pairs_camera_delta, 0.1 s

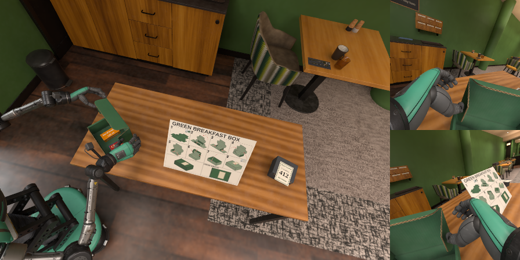R -321 41 947, -8 -44 89, 96 -26 -4, 48, tips 15 15 124, 21 79 126, 4 78 125, -13 79 122, -27 81 109. L -498 -152 1035, 75 45 49, -37 89 -25, 48, tips 15 -16 124, 21 -78 125, 4 -78 125, -12 -79 122, -27 -81 109. Base. Camera 1065, 9 -48 -87

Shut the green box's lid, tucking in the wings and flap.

R: position x=-2 y=-6 z=+2 rotation rx=+0.5 ry=-2.8 rz=-8.7 grip=+2 thumb thumb_x=+1 thumb_y=-2 thumb_z=+0 index index_x=+0 index_y=+1 index_z=+0 middle middle_x=+0 middle_y=+1 middle_z=+0 ring ring_x=+0 ring_y=+0 ring_z=+0 little little_x=+0 little_y=+0 little_z=+0 | L: position x=+6 y=+3 z=-3 rotation rx=+1.0 ry=+4.6 rz=+7.9 grip=+2 thumb thumb_x=+2 thumb_y=+2 thumb_z=+0 index index_x=+0 index_y=+0 index_z=+0 middle middle_x=+0 middle_y=+0 middle_z=+0 ring ring_x=+0 ring_y=+0 ring_z=-1 little little_x=+0 little_y=+0 little_z=+0
